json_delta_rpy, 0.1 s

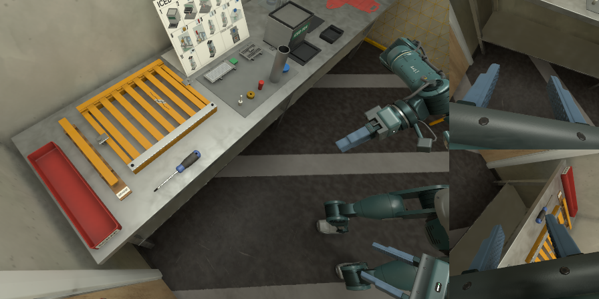R 472 -174 251, 73 23 -64, 59 28 76, 56. L 446 94 191, 63 -50 -59, -62 -79 0, 64. Base. Camera 804 100 743, -4 -47 -88, -100 2 4

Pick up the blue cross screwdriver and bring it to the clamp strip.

{"base": {"forward": 9.8, "left": -1.8, "turn_left": -0.1}}
